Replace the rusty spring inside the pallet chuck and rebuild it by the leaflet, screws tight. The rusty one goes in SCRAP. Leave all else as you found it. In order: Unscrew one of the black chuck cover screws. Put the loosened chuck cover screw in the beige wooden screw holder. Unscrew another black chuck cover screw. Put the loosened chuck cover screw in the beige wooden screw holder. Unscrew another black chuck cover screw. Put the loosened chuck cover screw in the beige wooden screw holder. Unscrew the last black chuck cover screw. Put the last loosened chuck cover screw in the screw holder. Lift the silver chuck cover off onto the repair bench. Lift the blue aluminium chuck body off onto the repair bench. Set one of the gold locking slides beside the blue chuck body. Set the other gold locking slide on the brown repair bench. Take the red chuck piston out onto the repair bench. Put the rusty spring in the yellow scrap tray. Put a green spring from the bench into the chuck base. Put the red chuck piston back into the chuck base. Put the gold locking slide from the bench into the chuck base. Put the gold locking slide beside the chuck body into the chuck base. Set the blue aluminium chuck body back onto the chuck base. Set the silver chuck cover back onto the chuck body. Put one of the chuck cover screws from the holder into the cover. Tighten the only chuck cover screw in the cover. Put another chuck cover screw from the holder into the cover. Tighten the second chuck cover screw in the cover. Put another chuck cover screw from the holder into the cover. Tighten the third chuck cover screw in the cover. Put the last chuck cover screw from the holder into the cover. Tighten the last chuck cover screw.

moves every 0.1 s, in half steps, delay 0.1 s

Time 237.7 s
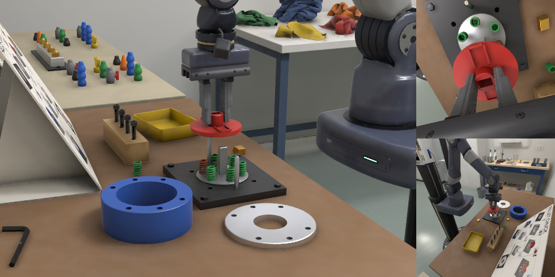C519 R506590538501600500408501461025e560473565

R464500589
R465506585
R471516577
R480542550
R488568528
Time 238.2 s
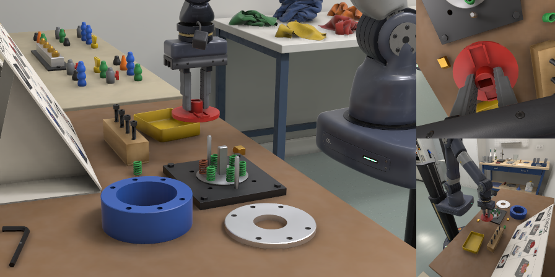C519 R496591563501600500408501461025e556473573

R496584511
R499586502
R501562498500502500500
R503530499
R502508501
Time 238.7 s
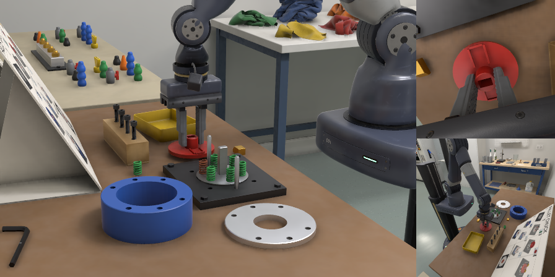C519 R494612567501600500408501461025e540482572

R502504501
hold
hold
R502504501500500500510
hold
hold
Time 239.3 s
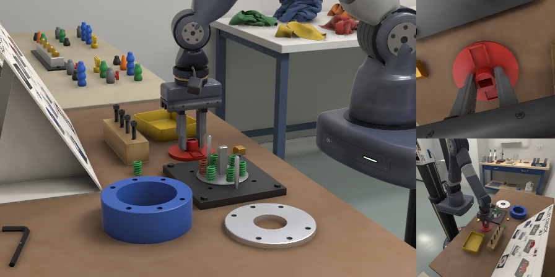C519 R495613567501600500408501462031e539483572

hold
hold
hold
R500480500
R500456500
R502430501
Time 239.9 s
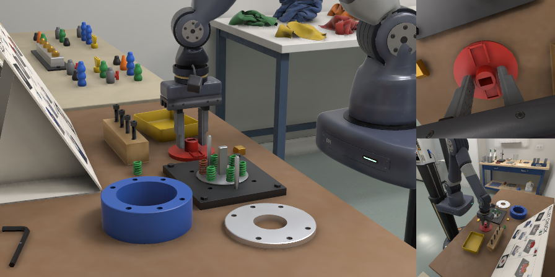C519 R494610567501600500408501462035e540482572

R502414501
R504412495
R507420486500500500497
R515446465
R525470441500500500495
